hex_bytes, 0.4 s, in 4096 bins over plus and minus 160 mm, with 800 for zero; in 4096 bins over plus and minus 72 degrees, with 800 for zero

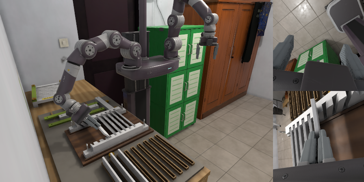R -207 488 705, 77 59 -24, -62 64 -45, 7. L 441 238 1084, 0 100 0, -99 0 16, 94. Base. Camera 592, -1 39 92, 100 2 0

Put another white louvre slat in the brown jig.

799803878800800800FFF8038037FF800800800000800800800
